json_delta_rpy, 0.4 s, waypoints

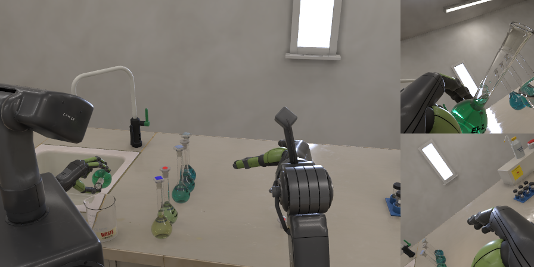R 434 -109 1281, -5 94 -34, 100 7 3, 96, tips 15 -12 123, 21 106 124, 4 106 125, -13 107 122, -28 104 102. L 305 478 1000, 83 13 -54, -52 -15 -84, 51, tips 15 -14 124, 24 -79 126, 7 -82 125, -10 -43 56, -22 -42 51. Camera -63 -669 1641, 50 78 -39, 84 -54 -1

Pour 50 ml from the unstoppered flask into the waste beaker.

{"right": {"rotation": {"roll": 0.1, "pitch": 0.0, "yaw": 0.0}}, "left": {"position": {"x": -0.2, "y": -0.1, "z": 0.3}, "grip": 0.38, "thumb": {"thumb_x": 1.6, "thumb_y": -22.7, "thumb_z": -4.2}, "index": {"index_x": -1.2, "index_y": 10.9, "index_z": -1.2}, "middle": {"middle_x": -0.2, "middle_y": 11.3, "middle_z": -2.1}, "ring": {"ring_x": -0.1, "ring_y": -0.2, "ring_z": -0.1}, "little": {"little_x": 0.3, "little_y": 0.0, "little_z": 0.0}}}
